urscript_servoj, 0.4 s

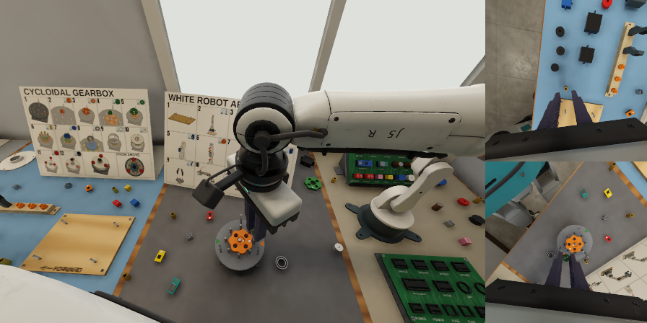R joints 102 4 -92 104 -79 87 -40, 325 54 131, 0 -1 -100, 65 76 -1, 17. L joints 81 133 -90 110 94 -82 -80, 119 617 77, 0 0 -100, 84 55 0, 28. Torso joints 320. Base. Head 18 44. Camera 148 26 493, 69 22 -69, 31 -95 0
servoj([1.7790, 0.0667, -1.6091, 1.8131, -1.3750, 1.5116, -0.6924]) # right
rq_move(222) # right
servoj([1.4155, 2.3261, -1.5636, 1.9190, 1.6383, -1.4361, -1.4035]) # left
rq_move(199) # left
set_torso([0.320])
set_base([0.000, 0.000, 0.0000])
set_head([0.3127, 0.7604])

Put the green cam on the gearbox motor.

servoj([1.7452, -0.0449, -1.6267, 1.7178, -1.4107, 1.4824, -0.7253]) # right
rq_move(255) # right
servoj([1.4169, 2.3269, -1.5913, 1.9077, 1.6256, -1.4104, -1.4198]) # left
set_head([0.3112, 0.7603])
